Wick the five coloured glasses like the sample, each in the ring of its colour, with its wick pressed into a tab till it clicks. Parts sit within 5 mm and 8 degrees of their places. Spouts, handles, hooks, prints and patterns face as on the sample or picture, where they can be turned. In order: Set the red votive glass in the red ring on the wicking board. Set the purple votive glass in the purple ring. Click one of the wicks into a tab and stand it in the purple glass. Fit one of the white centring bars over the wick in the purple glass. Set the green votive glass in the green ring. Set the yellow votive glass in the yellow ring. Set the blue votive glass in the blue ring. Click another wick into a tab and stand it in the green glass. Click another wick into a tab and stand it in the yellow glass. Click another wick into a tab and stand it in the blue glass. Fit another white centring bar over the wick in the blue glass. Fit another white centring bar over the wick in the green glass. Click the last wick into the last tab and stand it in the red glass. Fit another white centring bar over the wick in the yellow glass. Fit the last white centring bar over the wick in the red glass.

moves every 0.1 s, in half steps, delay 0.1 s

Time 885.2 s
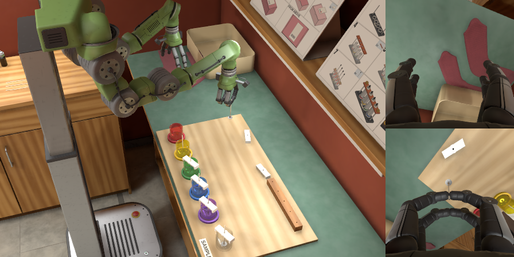C540 R522784625499600500453500412000t518493630i518506629m482506630r482494630e458731579 L470782709500600500447500585126t518574647i518426646m482426647r482574647e412739662

R385490474
R384490472
R382492473
R382492473e427522454
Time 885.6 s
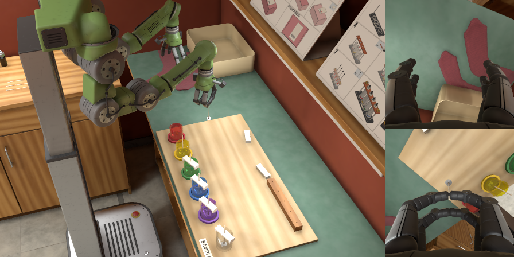C540 R499781621499600500453500412000t518493630i518506629m482506630r482494630e441735569 L470782709500600500447500585126t518574647i518426646m482426647r482574647e412739662

R385496474e433528453 Le502502501
R389500475e436520450
R407504479
R429512483
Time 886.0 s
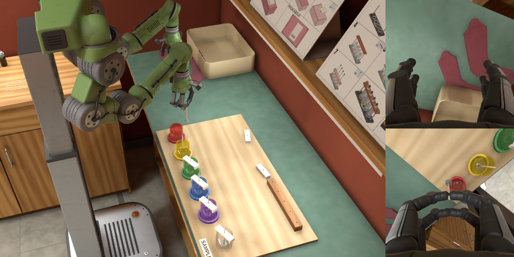C540 R479780616499600500453500412000t518493630i518506629m482506630r482494630e430739561 L470782709500600500447500585126t518574647i518426646m482426647r482574647e412739662

R457512489t501508495i499487492
R482508495
hold
hold
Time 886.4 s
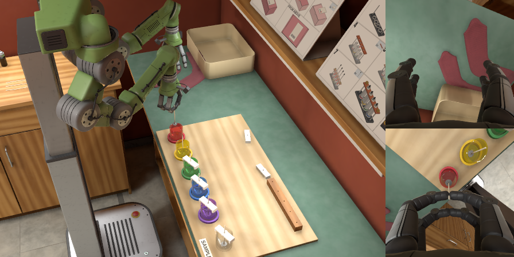C540 R469782614498600500453499412000t519493630i518506630m482506630r482494630e425740556 L470782709500600500447500585126t518574647i518426646m482426647r482574647e412739662

hold
R498500499
hold
hold
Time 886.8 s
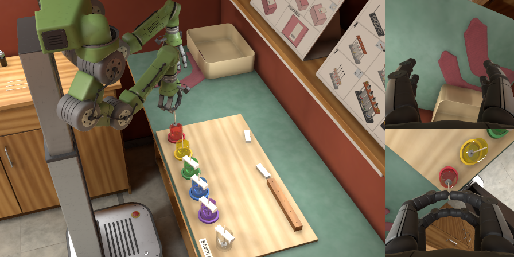C540 R469782614498600500453499412000t519493630i518506630m482506630r482494630e425740556 L470782709500600500447500585126t518574647i518426646m482426647r482574647e412739662

hold
hold
hold
R499500498
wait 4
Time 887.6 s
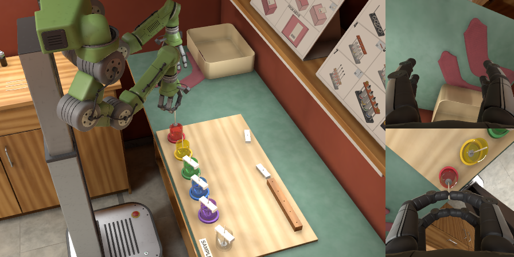C540 R470783614498600500453499412000t519493630i518506630m482506630r482494630e425740556 L470782709500600500447500585126t518574647i518426646m482426647r482574647e412739662

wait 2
R498516501498500499500
R498536501495500497500
R498554501
R498562501
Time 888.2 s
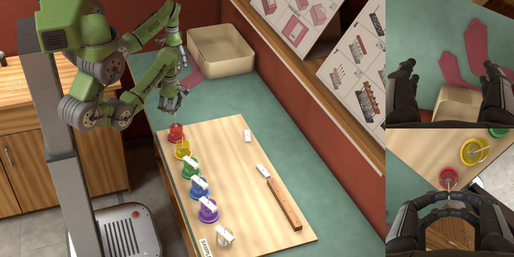C540 R470787615499600497453497412000t519493630i518506630m482506630r482494630e425744556 L470782709500600500447500585126t518574647i518426646m482426647r482574647e412739662

R498556499
R497542497
R499528498
R499520498t499506496i500490494m500490494r500510494
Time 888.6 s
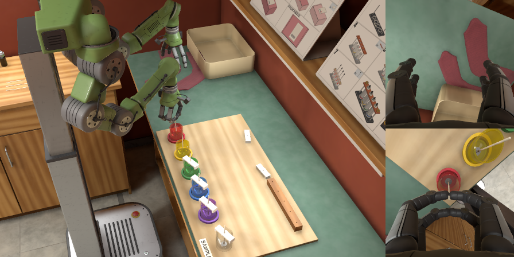C540 R469798615499600497453497412000t519493630i518506630m482506630r482494630e424749556 L470782709500600500447500585126t518574647i518426646m482426647r482574647e412739662

R499510498t500502498i500496498m500496498r500504498
Rt500499500i500501500m500501500r500499500
Rt500499500
Rt500498500i500502500m500502500r500498500
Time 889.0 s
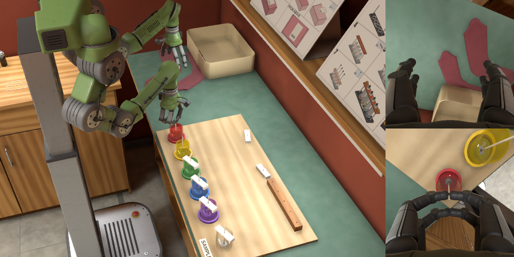C540 R470800615499600497453497412002t519491630i518508630m482507630r482492630e424749555 L470782709500600500447500585126t518574647i518426646m482426647r482574647e412739662

Rt500497500i500502500m500502500r500498500
Rt500494500i500506500m500506500r500494500
Rt500496500m500506500
hold
hold
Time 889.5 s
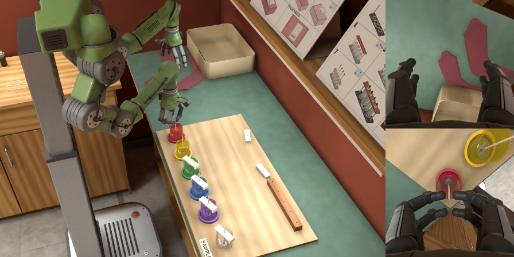C540 R470800615499600497453497412011t519486630i518513630m482512630r482488630e424749555 L470782709500600500447500585126t518574647i518426646m482426647r482574647e412739662

Rr500499500
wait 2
R498478499
R501458496t500497500i500503500m500503500r500497500
R515454487499504498500t500492501i500509501m500509501r500491501
